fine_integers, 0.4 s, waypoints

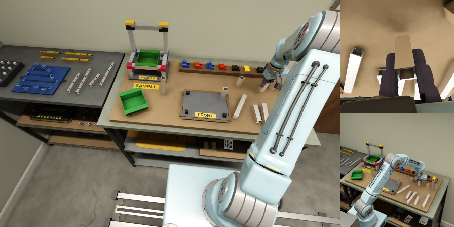R 593 -212 95, 0 0 -100, 22 -98 0, 19. Base. Camera 10 192 658, 54 6 -84, 10 -99 0
59262,-21180,9460,-31227,-3414,56,1874,0,0,0

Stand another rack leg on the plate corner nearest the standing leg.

49052,-8977,12192,-31422,-1309,14,1080,3,-21,0
